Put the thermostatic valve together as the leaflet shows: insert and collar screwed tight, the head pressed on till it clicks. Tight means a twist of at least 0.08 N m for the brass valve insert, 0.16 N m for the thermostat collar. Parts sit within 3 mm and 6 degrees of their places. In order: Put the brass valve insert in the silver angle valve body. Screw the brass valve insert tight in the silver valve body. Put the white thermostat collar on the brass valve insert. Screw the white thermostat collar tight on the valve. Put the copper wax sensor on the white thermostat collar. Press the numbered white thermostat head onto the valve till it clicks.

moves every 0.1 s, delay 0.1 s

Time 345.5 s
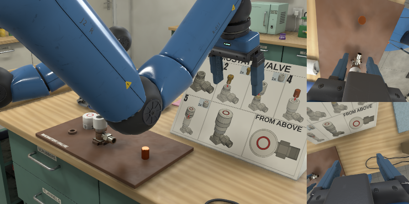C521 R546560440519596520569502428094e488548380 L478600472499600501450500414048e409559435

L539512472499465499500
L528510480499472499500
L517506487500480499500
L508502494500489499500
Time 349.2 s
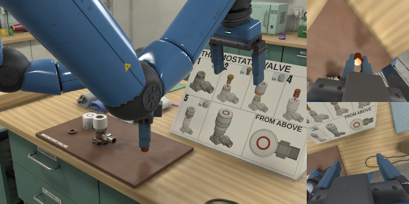C521 R545554440519596521569502428094e488542380 L492610462500600500493500400020e417550433

hold
L494493504
L486486509
R499499500 L474476518
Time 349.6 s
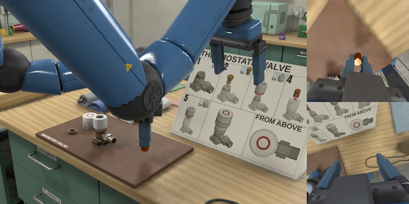C521 R546554440519596521569502428094e488542380 L490608464500600500493500400020e415551434

L464467526
L457467531
L454473533
L455483532
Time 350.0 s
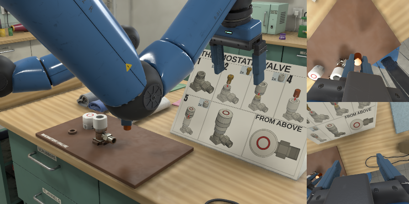C521 R545554440519596521569502428094e488542380 L474595475501600500493500400020e405555436

L460493528
L471501520
L482504513
L491503506
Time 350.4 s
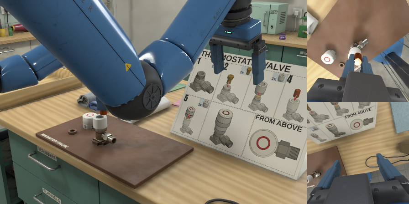C521 R545554440519596521569502428094e488542380 L459592486500600500493500400020e399556437

hold
hold
hold
hold
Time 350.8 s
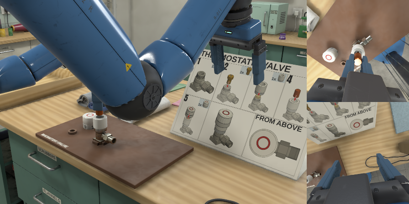C521 R546554440519596521569502428094e488542380 L457593486500600500493500400020e398556437

L500501500
L500504500
L500505500
L500505500
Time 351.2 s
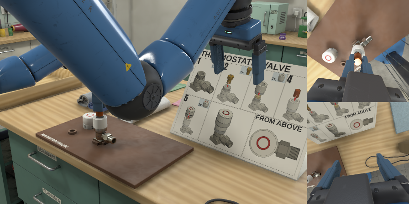C521 R545554440519596521569502428094e488542380 L457594487500600500493500400020e398557437

L500504500
L500504500
L500504499
L500505499
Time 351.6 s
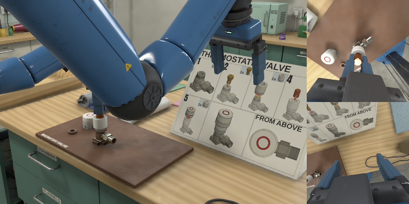C521 R546554440519596521569502428094e488542380 L457597486500600500493500400020e398557436

L500505500
L500504500
L499502500
hold
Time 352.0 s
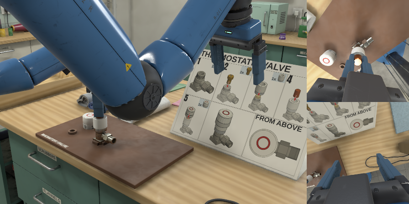C521 R546554440519596521569502428094e488542380 L457598487500600500493500400020e398557436

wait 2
L500500499500500500515
hold
L500500500
hold
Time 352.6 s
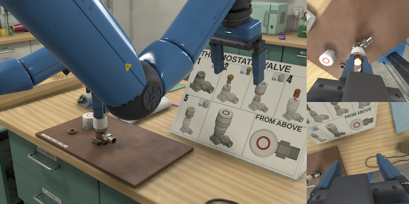C521 R545554440519596521569502428094e488542380 L457598486500600500493500400034e397557436

hold
hold
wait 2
L500496500500497500540
L500492500500493500500
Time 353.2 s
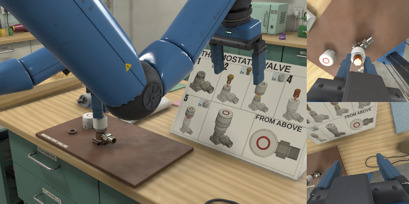C521 R545554440519596521569502428094e488542380 L457598487500600500495500400035e398557436

L499487501500489500500
L498485504500486500500
L494488513500485500500
L490494523500485500500
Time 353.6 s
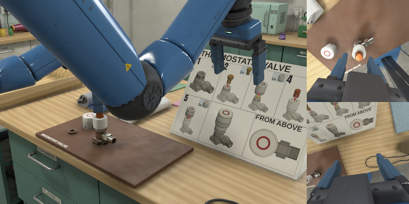C521 R546554440519596521569502428094e488542380 L456592489500600500515500401067e399556438

L485499533500485500500
L481504541500485500500
L481516542500485500500
L483527537500486500500
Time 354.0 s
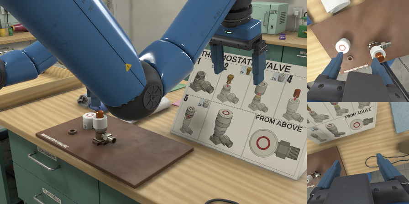C521 R545554440519596521569502428094e488542380 L449595506500600500537500407075e399554446

L487527527500489500500
L492521516501492500500
L497511507501496500500
hold
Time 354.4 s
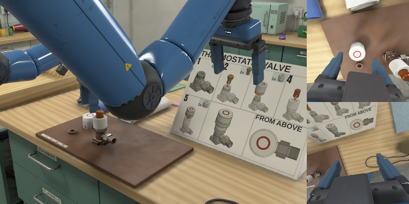C521 R545554440519596520569502428094e488542380 L444605514500600499549500413075e398553449

hold
hold
L500510500
L500520500
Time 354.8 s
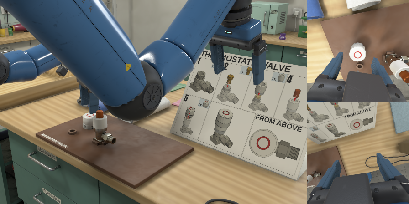C521 R545554440519596521569502428094e488542380 L445606514500600500549500413075e398553449

L500524500
L500523500
L500517499
L500510499
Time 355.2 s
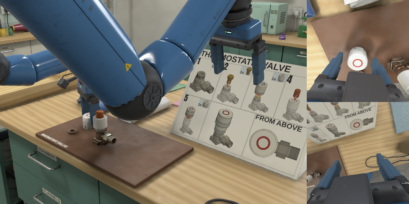C521 R546554440519596520569502428094e488542380 L445616514500600500548500413075e398553449

L500504500
hold
hold
L500500500500499500460
L500500500500499500460
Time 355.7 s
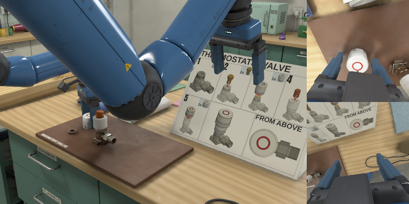C521 R545554440519596521569502428094e488542380 L445617514500600500549500413075e398553449

L500499500500500500460
hold
L500500499500500500460
L500500499500500500460
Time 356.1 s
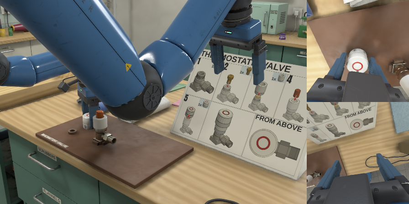C521 R545554440519596521569502428094e488542380 L445617514500600500549500413050e398553449

L499500500500500500490
L499500500500500500490
L500500500500500500490
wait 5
L501494496
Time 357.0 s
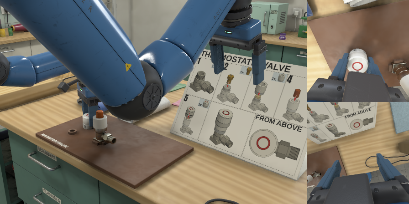C521 R545554440519596521569502428094e488542380 L445617514500600500549500413049e398553449

L503485492
L506473486
L509462481
L511455476
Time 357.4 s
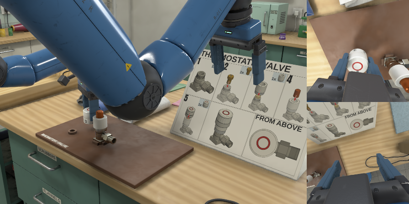C521 R545554440519596520569502428094e488542380 L447606508500600500549500413049e398554446

L512453474500500500500
L512460473501500499500
L511471473502500498500
L511484474502500497500
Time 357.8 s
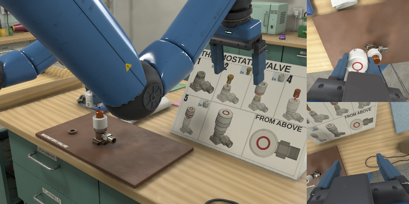C521 R546554440519596520569502428094e488542380 L453589496502600503549501413049e398555441

L511493475
L509498479500500499500
L507500484
L505505491498500501500
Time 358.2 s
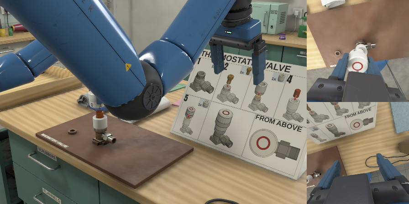C521 R545554440519596521569502428094e488542380 L457587487504600504549501413049e398557436

L502509496497500503500
L501513499498500503500
L500515500499500502500
L500510500
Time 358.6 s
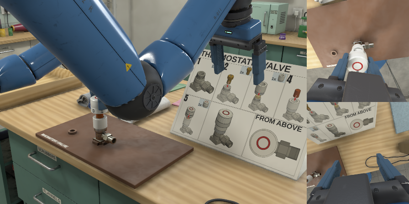C521 R546554440519596520569502428094e488542380 L457593486500600500549500413049e399556437

hold
hold
hold
L500500500
L500502500
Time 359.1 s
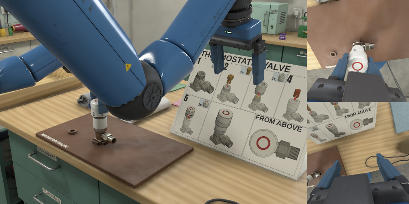C521 R545554440519596521569502428094e488542380 L457594486500600501549501413049e398556437

L500504500
L499504500
L499504500
L500504500
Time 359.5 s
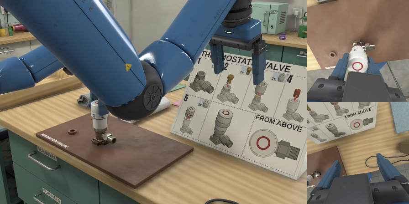C521 R546554440519596520569502428094e488542380 L457595486500600501549501413049e398557436

L500504500
L500504500
L500503500
L500502500
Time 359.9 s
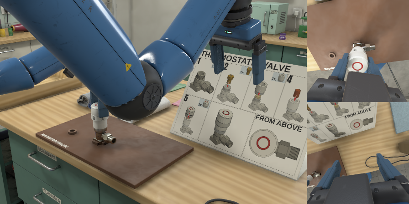C521 R545554440519596521569502428094e488542380 L457597486500600500549500413049e398557436

hold
hold
L500505500
L500508500
L500509500
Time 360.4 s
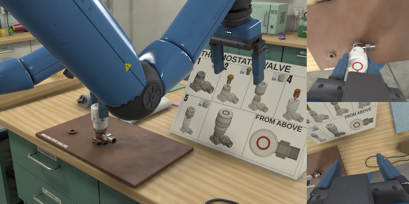C521 R545554440519596521569502428094e488542380 L457598486500600500549501413049e398557436

L500509500
L500510500
L500511500499500500500
L500509500
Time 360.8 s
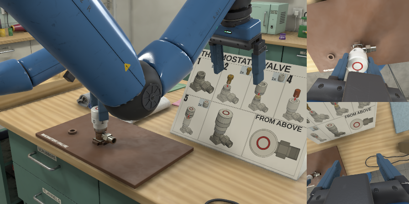C521 R545553440519596521569502428094e488542380 L457600486500600501549501413049e398557436

L500508500
L500505500
L500502500
L500501500
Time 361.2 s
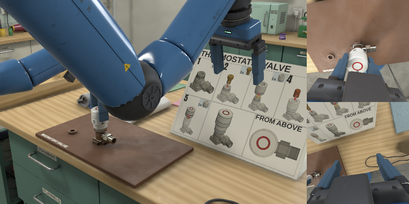C521 R545554440519596521569502428094e488542380 L457600486500600500549500413049e398557436

hold
hold
L500499500
hold
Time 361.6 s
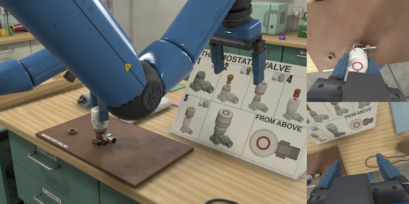C521 R545554440519596521569502428094e488542380 L457600486500600500549500413049e397557436

hold
hold
L500500500500500500514
hold
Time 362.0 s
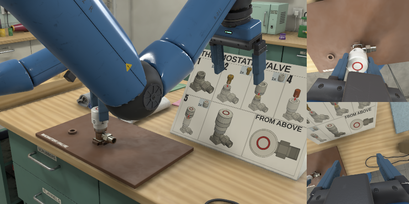C521 R546554440519596521569502428094e488542380 L457600486500600500549500413049e398557436

hold
hold
hold
hold
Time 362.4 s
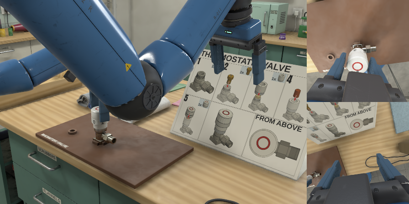C521 R546554440519596521569502428094e488542380 L458600487500600500549500413063e398557436

hold
hold
L494492497500500500531
L486484495501500499500
L475479492502500498500
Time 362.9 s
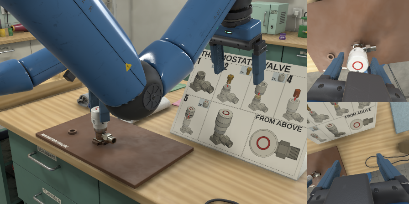C521 R546554440519596520569502428094e488542380 L456598486500600500549500413085e395558435

L465478489503500496500
L457486486503500497500
L454495485502500498500
L456500485502500499500
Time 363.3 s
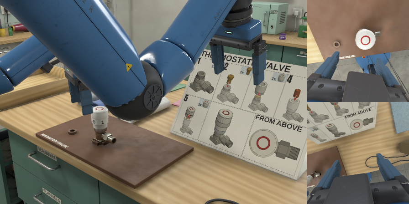C521 R545554440519596521569502428094e488542380 L440591481505600504549501413094e382561424

L461501487
L472500491
L484500495
L493500497
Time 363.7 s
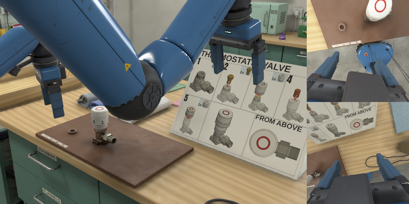C521 R545554440519596521569502428094e488542380 L425590476506600506549502413094e373562415

hold
hold
hold
hold
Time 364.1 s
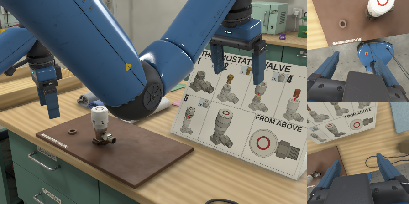C521 R546554440519596521569502428094e488542380 L424591475505600506549502413094e373562415

hold
hold
hold
hold
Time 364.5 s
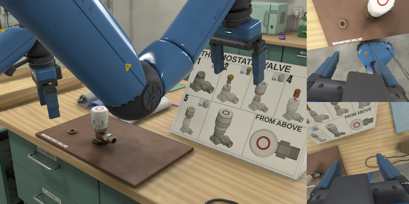C521 R545554440519596521569502428094e488542380 L424591475505600506549502413094e373562415

hold
hold
hold
hold
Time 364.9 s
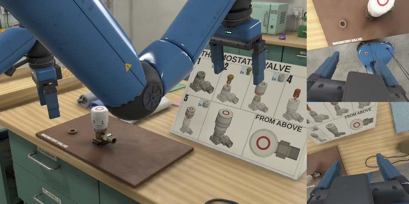C521 R545554440519596521569502428094e488542380 L424591475505600506549502413094e373562415

done
